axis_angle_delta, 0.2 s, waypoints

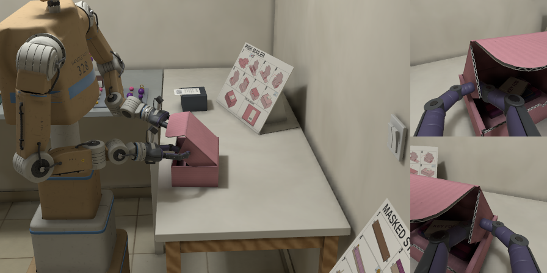R 412 -73 126, 90 38 -20, 39 -92 1, 0, tips 0 -6 145, 0 9 145. L 409 147 117, 90 -40 -20, -41 -91 -1, 0, tips 0 2 145, 0 -13 143. Base. Camera 482 -1821 960, 0 91 -41, 100 0 -1

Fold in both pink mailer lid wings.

right position: -0.2 0.1 -0.5; rotation: -0.06 0.74 0.66 0.8; gripper: 0.0; thumb: 0.0 2.1 -1.3; index: 0.0 -3.2 -2.0
left position: -0.2 -0.2 -0.2; rotation: 0.07 0.51 -0.86 0.8; thumb: 0.0 -2.1 -1.4; index: 0.0 3.0 -1.6
base: 0.0 0.0 0.0
